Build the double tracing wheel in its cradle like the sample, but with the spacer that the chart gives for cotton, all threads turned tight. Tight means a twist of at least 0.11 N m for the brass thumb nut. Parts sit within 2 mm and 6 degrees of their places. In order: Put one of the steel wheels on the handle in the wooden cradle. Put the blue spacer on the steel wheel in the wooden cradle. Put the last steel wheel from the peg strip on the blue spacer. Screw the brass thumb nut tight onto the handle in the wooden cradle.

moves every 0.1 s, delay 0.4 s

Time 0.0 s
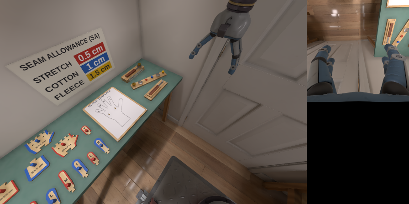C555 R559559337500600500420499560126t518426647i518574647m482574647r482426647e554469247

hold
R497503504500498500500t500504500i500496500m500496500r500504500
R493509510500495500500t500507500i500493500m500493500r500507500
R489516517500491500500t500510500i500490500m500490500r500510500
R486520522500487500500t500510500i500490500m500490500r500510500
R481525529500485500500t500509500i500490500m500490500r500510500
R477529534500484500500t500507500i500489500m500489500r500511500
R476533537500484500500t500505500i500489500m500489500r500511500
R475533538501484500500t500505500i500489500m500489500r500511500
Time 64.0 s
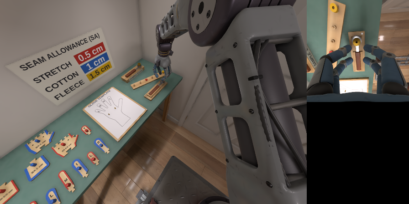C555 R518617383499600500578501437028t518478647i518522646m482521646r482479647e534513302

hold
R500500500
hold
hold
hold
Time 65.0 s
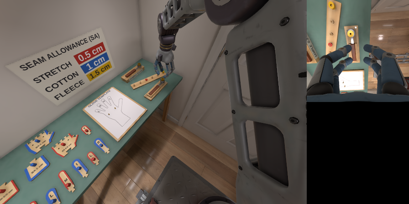C555 R519607377499600500578500437028t518478647i518522646m482522647r482478647e536502294

hold
hold
hold
hold
hold
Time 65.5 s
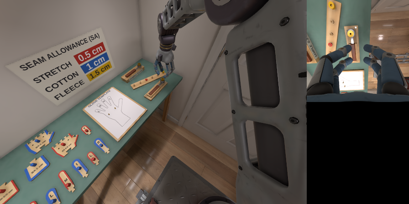C555 R519607377499600500578500437028t518478647i518522646m482522647r482478647e536502294

done
